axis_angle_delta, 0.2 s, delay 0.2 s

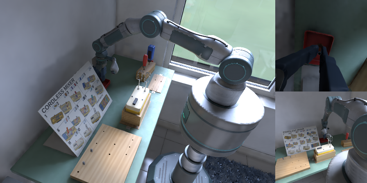R 706 -214 845, -3 1 -100, -98 21 3, 10. Base. Camera 351 767 1661, 8 -75 -66, -97 -20 10

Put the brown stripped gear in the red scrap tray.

position: 0.0 0.0 -0.9; rotation: -0.37 -0.93 0.02 0.2; gripper: 0.7
base: 0.0 0.0 0.0
